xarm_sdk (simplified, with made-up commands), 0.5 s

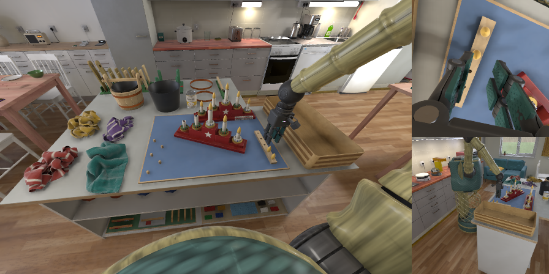R 497 -495 116, 1 0 -100, 17 99 0, 33. Base. Head -20 43. Camera 128 -29 593, 69 -25 -68, -34 -94 0
arm.set_servo_cartesian([497.3, -495.0, 116.1, 179.8, 0.4, 170.4])
arm.set_gripper_position(247)
base.move(0.0, 0.0, 0.0)
head.move(-20.1, 43.0)

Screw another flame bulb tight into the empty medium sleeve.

arm.set_servo_cartesian([490.7, -504.2, 90.4, 180.3, 0.3, 175.4])
base.move(-0.1, 0.0, 0.0)
